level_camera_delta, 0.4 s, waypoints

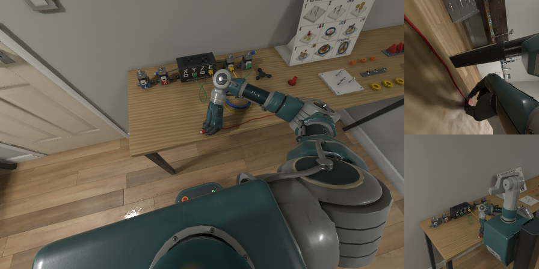R 19 549 274, -51 85 -14, 24 -1 -97, 6, tips 14 31 124, 15 61 126, 6 43 74, -10 40 66, -22 39 60. Base. Camera 563, 0 91 42, 100 0 0

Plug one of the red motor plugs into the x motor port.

R500501500500500500494t501511497i502488497m500500498r500500498l501501498 B500500500
